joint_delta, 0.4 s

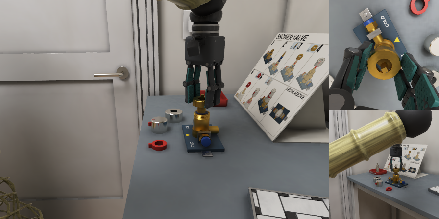R joints 137 54 45 97 -65 -84 -170, 741 -415 118, 0 0 -100, -34 94 0, 48. Torso joints 469. Base. Camera 428 -877 278, 39 86 -33, 91 -41 -1

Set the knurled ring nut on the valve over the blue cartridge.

R497501498503497507501491 B500500500
